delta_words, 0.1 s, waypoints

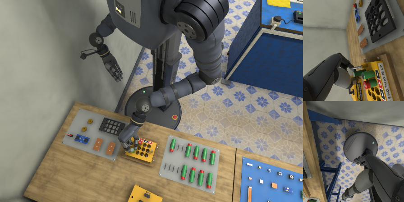R -200 776 526, 61 37 -70, -21 93 31, 96, tips 15 -12 123, 21 106 124, 4 106 125, -13 107 122, -28 104 102. L -98 768 126, 21 71 -67, 95 0 31, 6, tips 16 -31 124, 16 -60 126, 7 -45 63, -10 -43 55, -22 -42 50. Base. Camera 847, -1 90 44, 100 1 0

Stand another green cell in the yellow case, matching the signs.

R tipaway 0 L right 0 tipaway 0 close 1t500501500i500499500m500500501r500501501l500500500 B500500500
